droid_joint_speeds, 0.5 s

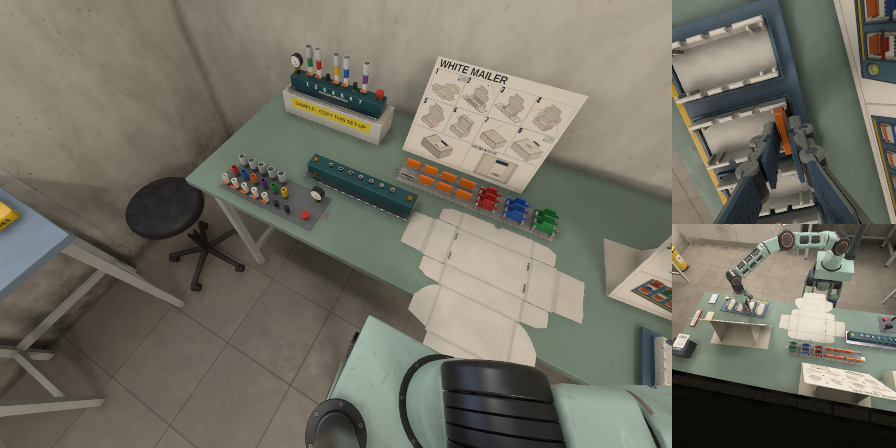R joints 67 75 35 41 -36 72 -132, 412 -570 59, -1 0 -100, 100 -4 -1, 13. Torso joints 401. Base. Camera -21 167 701, 45 25 -86, 48 -88 0

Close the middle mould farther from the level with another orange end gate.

[0.01, -0.09, 0.01, 0.08, 0.02, 0.03, 0.03, 0.83, 0.001, 0.000, 0.000, 0.000]
